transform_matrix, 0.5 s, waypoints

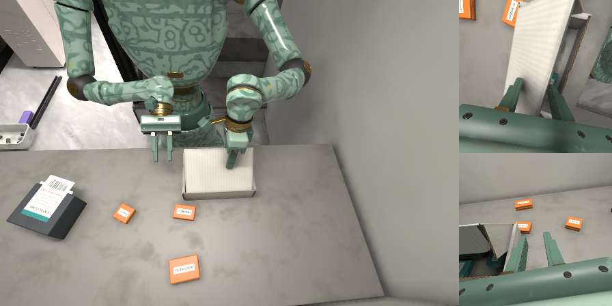R 511 -24 107, 92 1 -39, 5 -99 9, 28. L 531 167 126, 25 -11 -96, -97 -1 -25, 45. Base. Camera 825 98 685, -48 11 -87, 9 99 8
right matrix: 0.384 0.054 0.922 0.511 0.105 -0.994 0.015 -0.024 0.917 0.091 -0.387 0.107; gripper: 0.028
left matrix: -0.023 -0.969 0.246 0.531 -0.994 -0.005 -0.112 0.167 0.110 -0.247 -0.963 0.126; gripper: 0.045
base: 0.000 0.000 0.000

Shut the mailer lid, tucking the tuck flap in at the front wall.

right matrix: 0.519 0.237 0.821 0.554 0.470 -0.882 -0.043 -0.097 0.714 0.409 -0.569 0.116; gripper: 0.037
left matrix: -0.037 -0.924 0.382 0.518 -0.993 -0.008 -0.116 0.167 0.110 -0.383 -0.917 0.099; gripper: 0.044
